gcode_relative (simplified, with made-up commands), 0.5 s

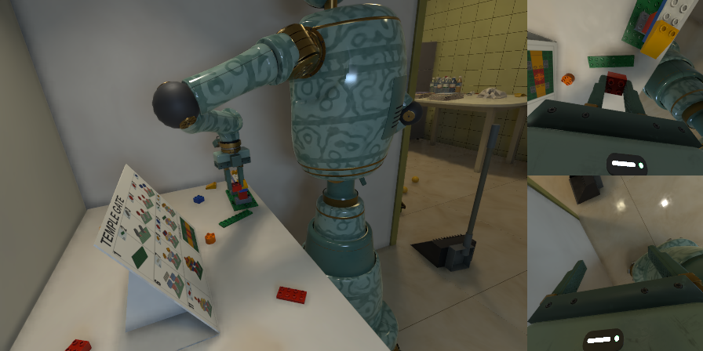R 26 -335 732, -34 -30 -89, -62 78 -3, 110. L 273 262 891, 0 1 -100, -49 -87 0, 30. Base. Camera -290 874 1240, 55 -75 -37, -83 -56 -8

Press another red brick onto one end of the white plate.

T2 G91 G1 X56.3 Y-85.2 Z21.0 A-0.4 B-0.4 C-7.8 S0.2
